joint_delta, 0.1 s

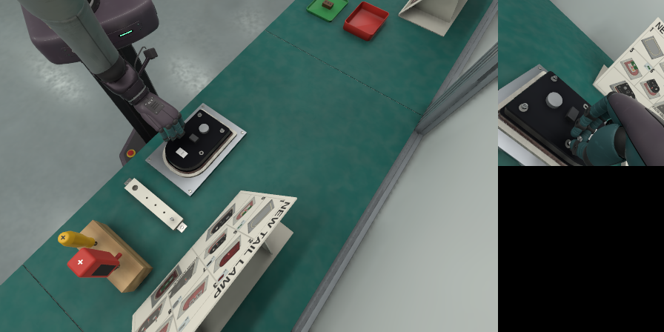R joints -5 61 1 143 -17 -62 -12, 324 93 88, 4 2 -100, 87 50 5, 2, tips 15 38 124, 22 54 125, 4 56 125, -12 50 122, -27 51 109. Torso joints 824. Base. Camera 773 98 753, -34 18 -92, 47 88 0

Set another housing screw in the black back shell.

R500533499484502484495498t500503499i500500500m500499500r500500500l500500500 B500500500
